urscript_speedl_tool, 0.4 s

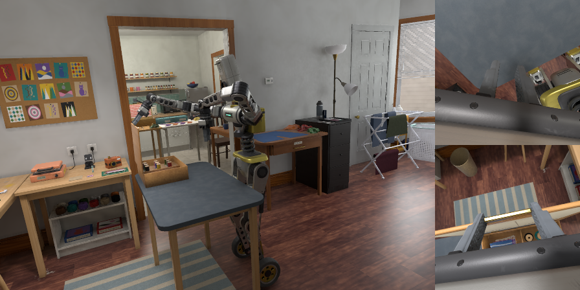R -590 192 1807, -61 75 -27, -40 0 92, 70. L -84 295 1544, 0 100 0, 36 0 93, 26. Base. Camera 1416, -2 21 98, 100 7 0

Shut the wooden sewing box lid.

speedl(in_tool([-0.094, 0.001, -0.067, 0.00, -0.27, -0.01]), a=5) # right
rq_move(109) # right
speedl(in_tool([0.000, 0.000, 0.000, 0.00, 0.00, 0.00]), a=5) # left
rq_move(196) # left
set_base([0.000, 0.000, 0.000])
